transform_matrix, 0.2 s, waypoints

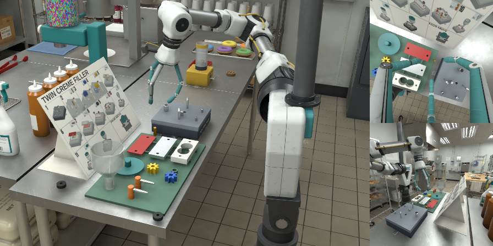R 458 -318 181, 24 -3 -97, -27 -96 -4, 74, tips 0 -41 199, 40 23 200, -38 22 199. Base. Camera 101 1039 808, 16 -87 -46, -98 -20 2
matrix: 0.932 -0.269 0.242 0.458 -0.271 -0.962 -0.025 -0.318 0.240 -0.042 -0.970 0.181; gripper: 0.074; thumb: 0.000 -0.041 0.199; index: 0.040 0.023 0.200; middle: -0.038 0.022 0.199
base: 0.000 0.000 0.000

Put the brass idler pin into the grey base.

matrix: 0.989 -0.145 0.029 0.471 -0.145 -0.989 -0.004 -0.340 0.029 0.000 -1.000 0.102; gripper: 0.054; thumb: 0.000 -0.029 0.199; index: 0.030 0.017 0.200; middle: -0.028 0.016 0.199
